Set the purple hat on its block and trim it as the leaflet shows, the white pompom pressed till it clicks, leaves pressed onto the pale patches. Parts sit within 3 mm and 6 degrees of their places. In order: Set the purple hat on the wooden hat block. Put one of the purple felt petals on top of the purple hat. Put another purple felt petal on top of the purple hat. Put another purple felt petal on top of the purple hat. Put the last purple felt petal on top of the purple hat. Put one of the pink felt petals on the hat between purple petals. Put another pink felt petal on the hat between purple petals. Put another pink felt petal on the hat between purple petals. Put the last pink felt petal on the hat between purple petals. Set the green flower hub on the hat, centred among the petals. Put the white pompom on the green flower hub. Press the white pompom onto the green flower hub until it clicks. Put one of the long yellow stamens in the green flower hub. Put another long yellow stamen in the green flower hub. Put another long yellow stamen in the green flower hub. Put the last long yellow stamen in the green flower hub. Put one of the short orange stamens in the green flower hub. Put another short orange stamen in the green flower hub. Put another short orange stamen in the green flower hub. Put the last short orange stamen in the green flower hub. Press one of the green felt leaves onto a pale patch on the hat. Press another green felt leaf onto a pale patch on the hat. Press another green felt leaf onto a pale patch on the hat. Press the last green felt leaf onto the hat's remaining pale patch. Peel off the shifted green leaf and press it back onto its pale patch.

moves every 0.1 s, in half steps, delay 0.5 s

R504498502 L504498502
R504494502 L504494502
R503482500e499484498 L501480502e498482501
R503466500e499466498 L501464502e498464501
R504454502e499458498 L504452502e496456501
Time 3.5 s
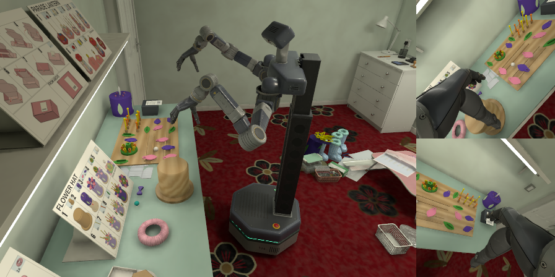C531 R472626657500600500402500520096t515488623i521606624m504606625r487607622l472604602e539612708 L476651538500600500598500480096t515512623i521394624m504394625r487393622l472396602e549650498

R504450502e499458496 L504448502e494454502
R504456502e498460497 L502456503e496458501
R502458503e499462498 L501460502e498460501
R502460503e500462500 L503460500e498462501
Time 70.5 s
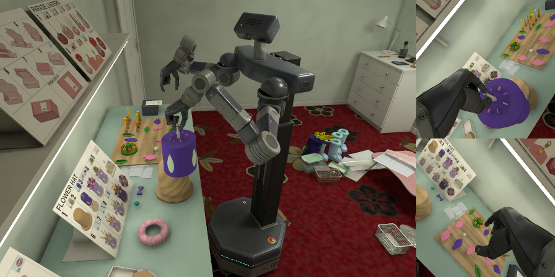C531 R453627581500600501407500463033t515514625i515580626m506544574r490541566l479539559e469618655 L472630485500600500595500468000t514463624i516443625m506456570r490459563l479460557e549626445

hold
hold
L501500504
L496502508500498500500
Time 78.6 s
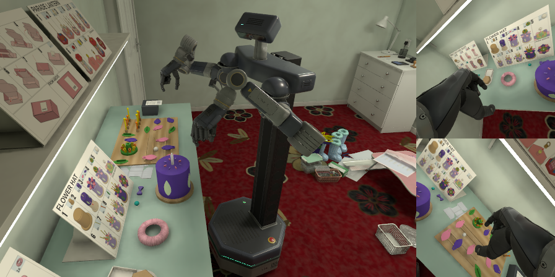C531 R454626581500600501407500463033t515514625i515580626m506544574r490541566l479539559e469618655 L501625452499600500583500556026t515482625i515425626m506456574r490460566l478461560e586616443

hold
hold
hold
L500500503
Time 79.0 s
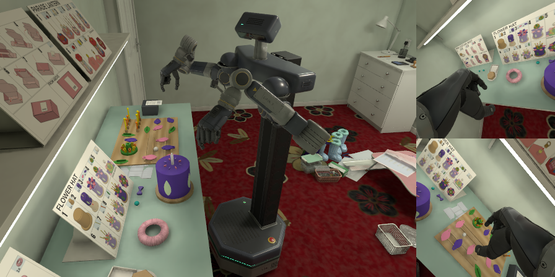C531 R454627581500600501407500463033t515514625i515580626m506544574r490541566l479539559e468618655 L502625449500600500580500560026t515482625i515425626m506456574r490460566l478461560e587615444

R501500502
hold
hold
hold
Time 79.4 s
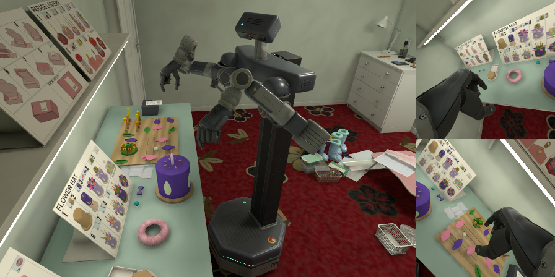C531 R454626581500600501407500463033t515514625i515580626m506544574r490541566l479539559e468618655 L502625449500600500580500560026t515482625i515425626m506456574r490460566l478461560e587615444

Rt500497500i500504500
Rt500489501i500512501
Rt500481500i500520500
Rt500479498i500520498
Rt500485497i500513497
hold
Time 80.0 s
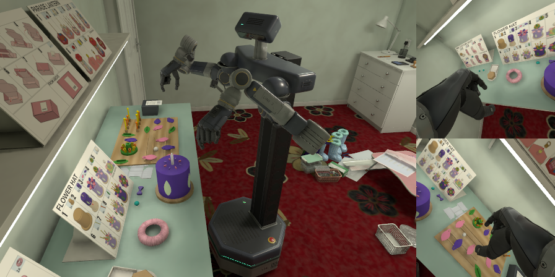C531 R454627581500600501407500463033t515514625i515580626m506544574r490541566l479539559e468618655 L502625449500600500580500560026t515482625i515425626m506456574r490460566l478461560e587615444

hold
hold
R488526507500486500500t500509501i500496501e519518529
R471558511497470500500t500515501i500488502e544540557
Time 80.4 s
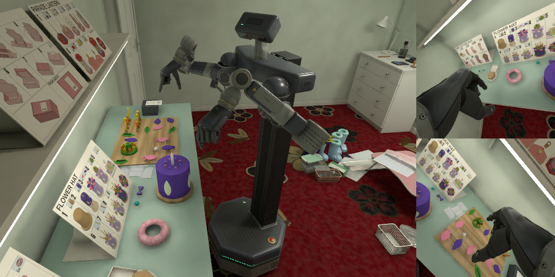C531 R454627581500600501407500463067t515491624i515603624m506544574r490541566l479539559e468618655 L502625449500600500580500560026t515482625i515425626m506456574r490460566l478461560e587615444

R466588515496460498500t500516498e554572560
R469612515495450496500t500513492i500486496e556608543
R474622512495446496500t500509490i500489491e557622523
R480624510496446498500t500503495i500490488e556626501
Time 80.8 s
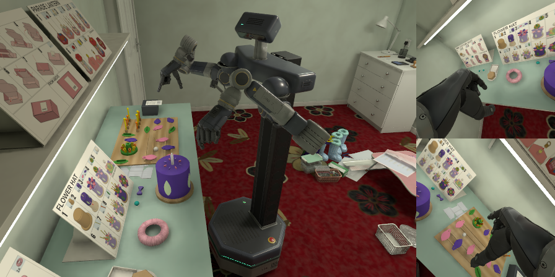C531 R453627581499600501408500461072t515488623i515606624m506544574r490541566l479539559e468618655 L502625449500600500580500560026t515482625i515425626m506456574r490460566l478461560e587615444

R488624507496446498500t500503493i500497492e553612491 L503500500
R491624504496448498500t500503496i500500499e548586487
R492624506498448497500m500500499r500500499l500500499e535564484
R495624506498446497500t500500499i500499498m501500500r500499500l500501500e522550479
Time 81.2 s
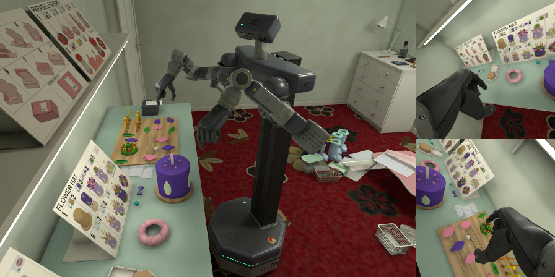C531 R445652584503600499429501429041t515509617i515586621m506544574r490541566l479539559e482640667 L502625449500600500580500560026t515482625i515425626m506456574r490460566l478461560e587615444

R496624505498446497500m501500500l500500501e511538475
R501620504499448498500m500500501r500500501l500500501e499528471
R502602503500456497500e491518474
R502576503500466497500m499500500e486510478
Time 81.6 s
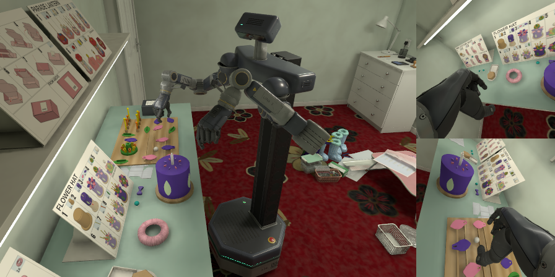C531 R443677585506600498459500409036t515513612i515583615m506544574r490541566l479539559e490657666 L502625449500600500580500560026t515482625i515425626m506456574r490460566l478461560e587615444

R502540503500480500500
R503512500
hold
hold
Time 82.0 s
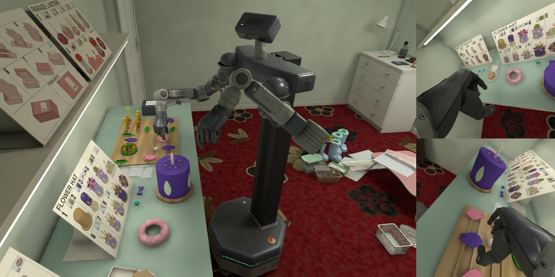C531 R442706586510599500501500400035t515512611i515582612m506544575r490540566l478539560e493667659 L502625449500600500580500560026t515482625i515425626m506456574r490460566l478461560e587615444

hold
hold
hold
hold
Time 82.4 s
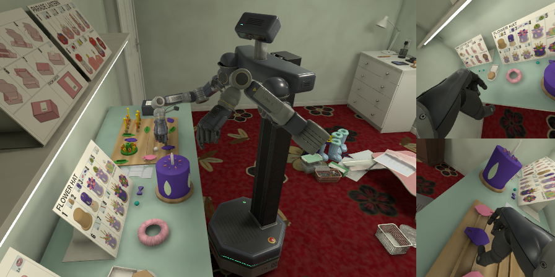C531 R442712586511599501510500400036t515512611i515582612m506544574r490540566l478539560e492668657 L502625449500600500580500560026t515482625i515425626m506456574r490460566l478461560e587615444

R500498500
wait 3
R503518500
R503536500
R503538500497500500500
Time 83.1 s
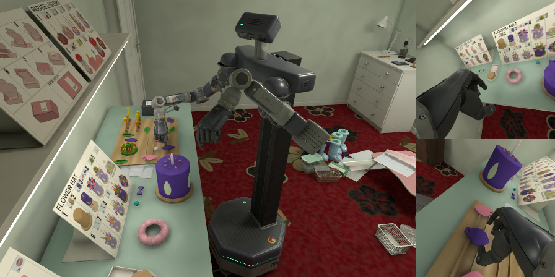C531 R442712586510599501510500400036t515512611i515582612m506544574r490540566l478539560e492668657 L502625449500600500580500560026t515482625i515425626m506456574r490460566l478461560e587615444

R504532499t501503496i501497496
R503520500t500503500i500497500m500500499r500500499l500500499
R504510502t501503496i501497496m501500500
R503504500t500501500i500498499
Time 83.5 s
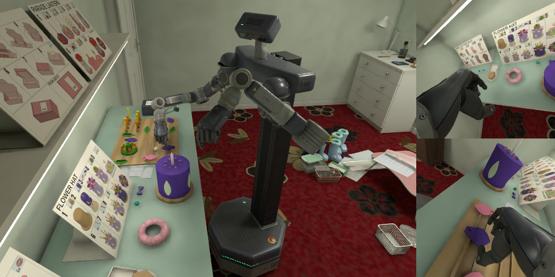C531 R442715585510599501510500400036t515512611i515582612m506544574r490540566l478539560e492668657 L502625449500600500580500560026t515482625i515425626m506456574r490460566l478461560e587615444

R501502502t500503499i501496498m500500498r500500498l501500498
Rt500500499i500501500m499500500r500500501l501500500
R501500502t500502499i500499499m500500499r500500499
Rt500505498i500497498m500500497r500500497l500501498
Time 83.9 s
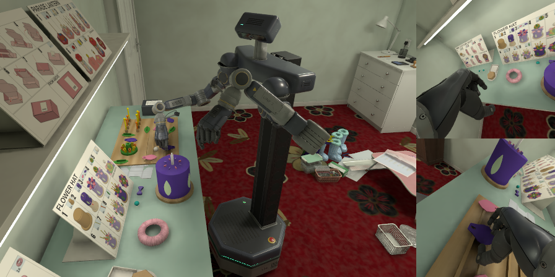C531 R443721585511599500510499400031t516515609i515579610m506544574r490540566l478539559e494672655 L502625449500600500580500560026t515482625i515425626m506456574r490460566l478461560e587615444

Rr500500497l500500497
Ri501496499m500500497r500500497
Rt501504499m500500497r500500497l500500498
Rm500500497l501501498
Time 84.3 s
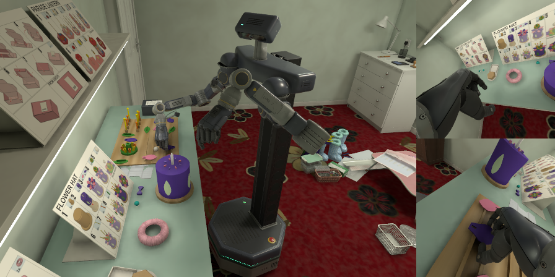C531 R443721585511599500510499400029t516517608i516577608m506544573r490540565l479539559e494672655 L502625449500600500580500560026t515482625i515425626m506456574r490460566l478461560e587615444

R501494502i500496499m500500497r500500497l501501498
R501488502m500500497r500501498l500501498
R501484502
R503486500
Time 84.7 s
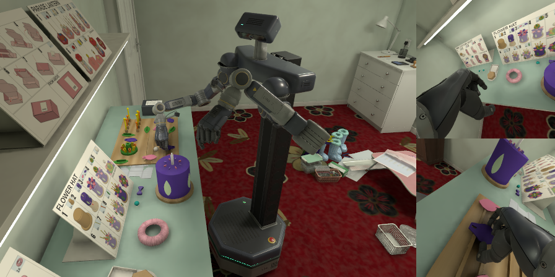C531 R443721585511599500510499400026t516519607i516576607m506544570r490540562l479539556e494672655 L502625449500600500580500560026t515482625i515425626m506456574r490460566l478461560e587615444

R503492500m500501499r499501499l500501499
R501496502
hold
hold
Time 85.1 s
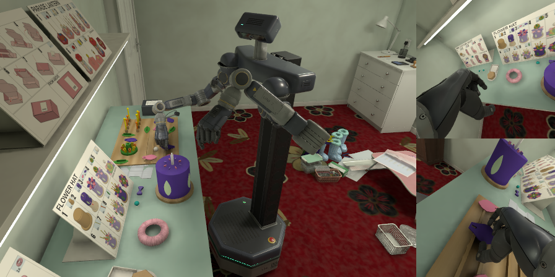C531 R443719585511599500510499400026t517519607i516576608m506544565r491541559l479541553e494671655 L502625449500600500580500560026t515482625i515425626m506456574r490460566l478461560e587615444

R503474483501502502500e488488504
R503448463501506504500e480484503
R505434439500510507500e471484491
R506430416500512507500e460482480
R506430406500514507500e449476468
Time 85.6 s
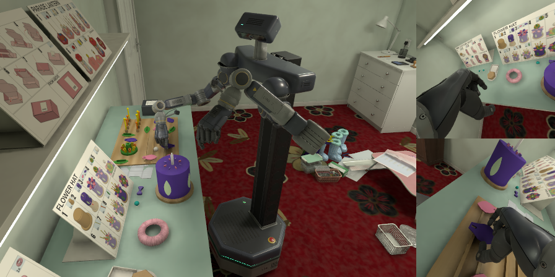C531 R443718585511599500510499400026t517519607i516576608m506545564r490542558l478542552e494671655 L502625449500600500580500560026t515482625i515425626m506456574r490460566l478461560e587615444

R505434402500514507500e445474459
R504438400499514506500e441470449
R505442399499514506500
R507444398500514507500
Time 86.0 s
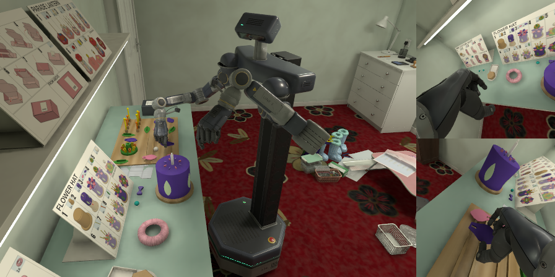C531 R443707575507600500504500400026t517519607i516576608m506545564r490542558l478542552e487667654 L502625449500600500580500560026t515482625i515425626m506456574r490460566l478461560e587615444

R506446396500512507500
R505450395500514507500e450454415
R506454394500514507500e457450408
R507464391500514507500e468456399
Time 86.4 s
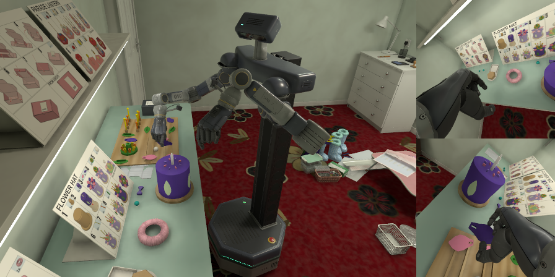C531 R444693552503600500493501400026t517519607i516576608m506545564r490542558l478542552e474660643 L502625449500600500580500560026t515482625i515425626m506456574r490460566l478461560e587615444

R506476394502514506500e480460398
R503500416502510506500
R501522444500508507500t499503500i501495499r500501499
R501520477
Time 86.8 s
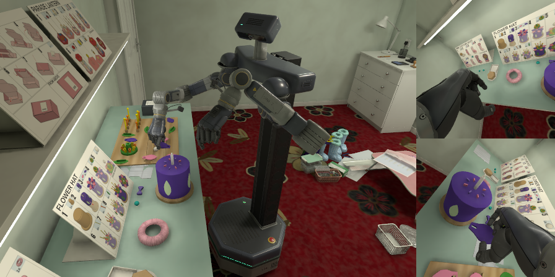C531 R444681528498600502483501401026t517519607i516576608m506545564r490542558l478542552e463650623 L502625449500600500580500560026t515482625i515425626m506456574r490460566l478461560e587615444

R502508499
hold
hold
hold
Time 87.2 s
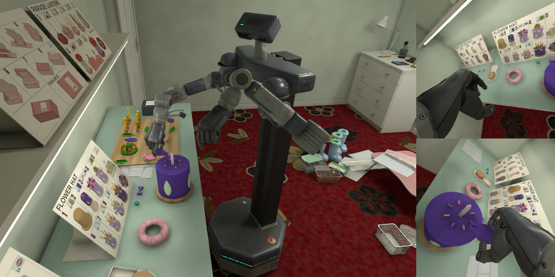C531 R445678507494600504474502403026t517519607i516576608m506545564r490542558l478542552e461645605 L502625449500600500580500560026t515482625i515425626m506456574r490460566l478461560e587615444

hold
R501506502498502494500
R501512502496506491500
R502510499
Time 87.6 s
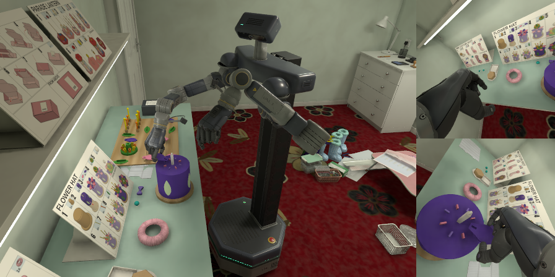C531 R445680505492600504473502404026t516519607i517575608m506545564r490542557l478542552e461645605 L502625449500600500580500560026t515482625i515425626m506456574r490460566l478461560e587615444

R500506500
R504504505
R504502509
R500500507
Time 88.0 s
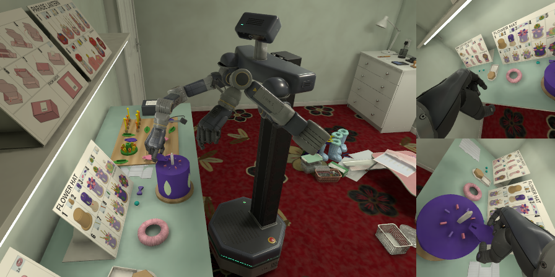C531 R446682505495600503472502404026t516519607i517575608m506545564r490542557l478542552e462647605 L502625449500600500580500560026t515482625i515425626m506456574r490460566l478461560e587615444

R497500502
R496502501
R497502502
R501502504
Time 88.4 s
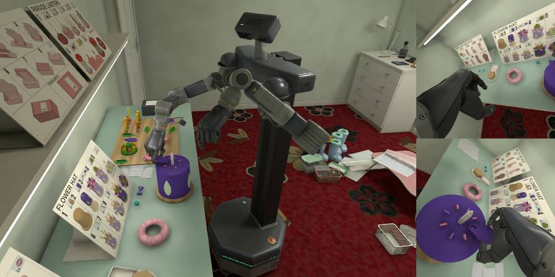C531 R446683505497600502471501404026t516519607i517575608m506545564r490542557l478542552e462648605 L502625449500600500580500560026t515482625i515425626m506456574r490460566l478461560e587615444

R504502505
R502504503
R500506500
R500506500
